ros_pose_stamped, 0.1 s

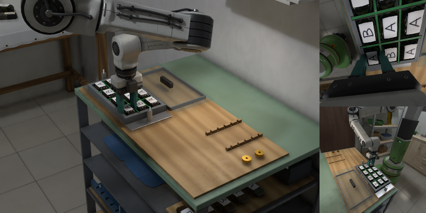R 620 239 55, 0 0 -100, 100 9 0, 39. Base. Camera 73 -993 871, 41 75 -52, 88 -47 1
pose: {position: {x: 0.6203, y: 0.2387, z: 0.0550}, orientation: {x: -0.674, y: -0.739, z: 0.001, w: 0.001}}
gripper: {position: 0.0394}
base: {forward: 0.0000, left: 0.0000, turn_left: 0.000}

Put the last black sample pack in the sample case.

pose: {position: {x: 0.6267, y: 0.2420, z: 0.0766}, orientation: {x: -0.674, y: -0.739, z: 0.001, w: 0.001}}
gripper: {position: 0.0324}
